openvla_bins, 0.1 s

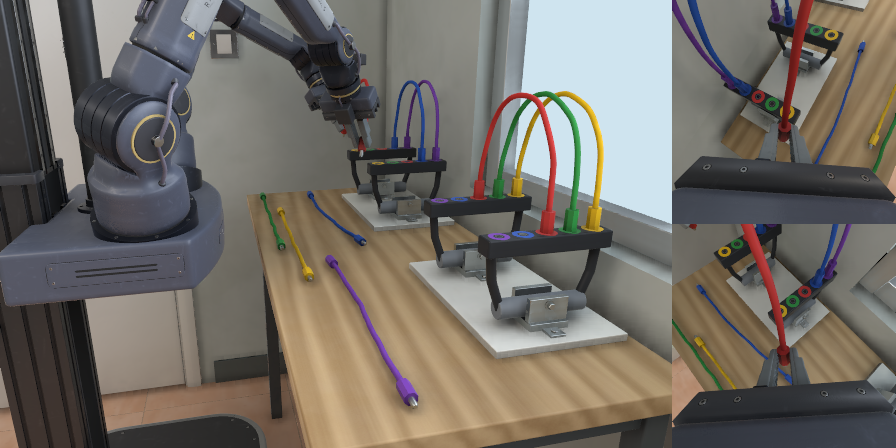R 55 -179 1129, 29 68 67, 91 4 -42, 15. L 20 -269 1434, 47 88 -5, -76 38 -52, 15. Base. Camera 376, -1 -96 -30

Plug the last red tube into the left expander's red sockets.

138 124 138 140 132 125 1 137 127 127 115 124 121 0 128 128 128
